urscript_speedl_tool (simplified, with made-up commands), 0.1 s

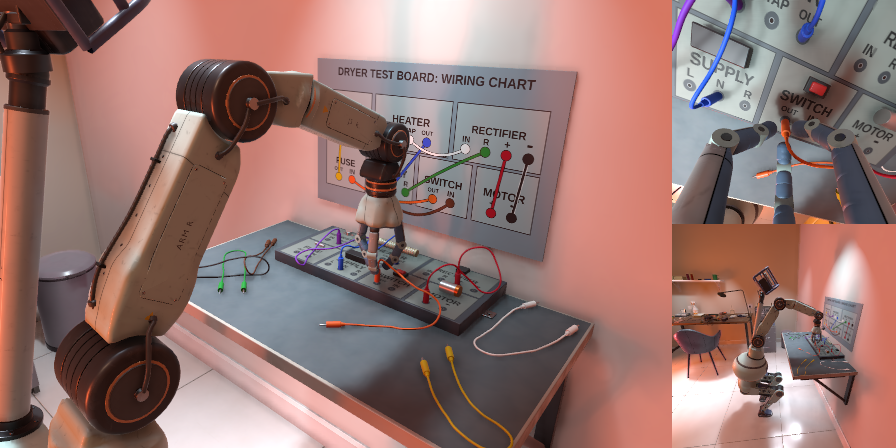R 89 434 895, 0 100 -1, 67 0 -74, 21, tips 0 -18 147, 16 9 147, -16 9 147. Base. Camera 505, 0 36 93, 100 -1 0

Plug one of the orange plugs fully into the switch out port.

speedl(in_tool([0.000, 0.000, -0.010, 0.00, 0.00, 0.00]), a=5)
rq_move(236)
set_thumb([0.000, 0.000, 0.000])
set_index([0.000, 0.000, 0.000])
set_middle([0.000, 0.000, 0.000])
set_base([0.000, 0.000, 0.00])
